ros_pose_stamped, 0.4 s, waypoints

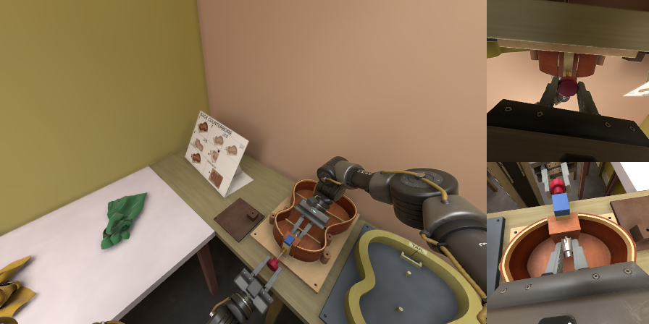R 515 -124 919, -53 49 -70, 56 81 14, 18. L 395 -40 918, 82 -57 -1, 56 81 15, 35. Base. Camera 135 13 1539, 77 12 -63, 15 -99 0
right_pose: {position: {x: 0.5151, y: -0.1235, z: 0.9188}, orientation: {x: -0.250, y: -0.887, z: -0.176, w: 0.347}}
right_gripper: {position: 0.0179}
left_pose: {position: {x: 0.3948, y: -0.0396, z: 0.9181}, orientation: {x: 0.261, y: 0.660, z: -0.159, w: 0.686}}
left_gripper: {position: 0.0350}
base: {forward: 0.0000, left: 0.0000, turn_left: 0.000}

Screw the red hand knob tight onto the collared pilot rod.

right_pose: {position: {x: 0.5148, y: -0.1234, z: 0.9187}, orientation: {x: -0.248, y: -0.888, z: -0.178, w: 0.344}}
right_gripper: {position: 0.0001}
left_pose: {position: {x: 0.3945, y: -0.0397, z: 0.9185}, orientation: {x: 0.319, y: 0.633, z: -0.095, w: 0.699}}
left_gripper: {position: 0.0310}
